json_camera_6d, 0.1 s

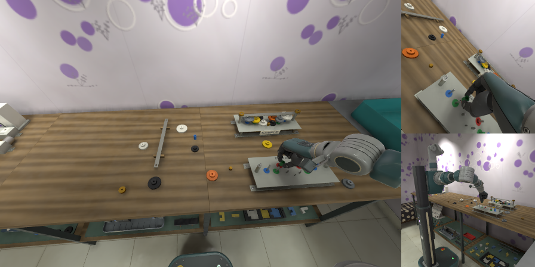R 302 105 545, 0 66 75, -32 -71 63, 1, tips 15 36 124, 16 59 125, 6 45 63, -10 43 56, -22 41 51. Base. Camera 591, 0 -67 -74
{"arm": {"position": [0.302, 0.105, 0.545], "rotation": [-0.948, 0.238, -0.211, -0.319, -0.709, 0.629], "gripper": 0.001, "thumb": [0.015, 0.036, 0.124], "index": [0.016, 0.059, 0.125], "middle": [0.006, 0.045, 0.063], "ring": [-0.010, 0.043, 0.056], "little": [-0.022, 0.041, 0.051]}, "base": [0.000, 0.000, 0.000]}

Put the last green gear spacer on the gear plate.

{"arm": {"position": [0.301, 0.111, 0.551], "rotation": [-0.948, 0.240, -0.210, -0.319, -0.708, 0.630], "gripper": 0.000, "thumb": [0.015, 0.043, 0.122], "index": [0.017, 0.052, 0.123], "middle": [0.006, 0.045, 0.063], "ring": [-0.011, 0.043, 0.055], "little": [-0.022, 0.041, 0.051]}, "base": [0.000, 0.000, 0.000]}
